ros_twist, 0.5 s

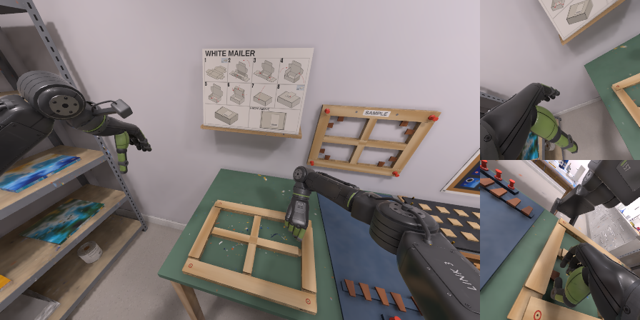R 484 -199 23, -5 -1 -100, -95 31 5, 12, tips 17 28 106, 17 66 108, 7 43 73, -10 39 63, -22 39 57. L 502 331 337, 1 0 -100, -100 0 -1, 96, tips 15 12 123, 21 -106 124, 4 -106 125, -13 -107 122, -28 -104 102. Base. Camera 113 5 589, 84 4 -54, 5 -100 0

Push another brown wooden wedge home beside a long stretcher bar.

right_twist: {linear: {x: 0.000, y: 0.000, z: 0.005}, angular: {x: 0.00, y: 0.00, z: 0.00}}
right_gripper: {position: 0.012}
right_thumb: {thumb_x: 0.000, thumb_y: 0.000, thumb_z: 0.000}
right_index: {index_x: 0.000, index_y: 0.000, index_z: 0.000}
right_middle: {middle_x: 0.000, middle_y: 0.000, middle_z: 0.003}
right_ring: {ring_x: 0.000, ring_y: 0.002, ring_z: 0.005}
right_little: {little_x: -0.001, little_y: 0.000, little_z: 0.003}
left_twist: {linear: {x: 0.000, y: 0.000, z: 0.000}, angular: {x: 0.00, y: 0.00, z: 0.00}}
left_gripper: {position: 0.096}
left_thumb: {thumb_x: 0.000, thumb_y: 0.000, thumb_z: 0.000}
left_index: {index_x: 0.000, index_y: 0.000, index_z: 0.000}
left_middle: {middle_x: 0.000, middle_y: 0.000, middle_z: 0.000}
left_ring: {ring_x: 0.000, ring_y: 0.000, ring_z: 0.000}
left_little: {little_x: 0.000, little_y: 0.000, little_z: 0.000}
cmd_vel: {linear: {x: 0.000, y: 0.000}, angular: {z: 0.000}}
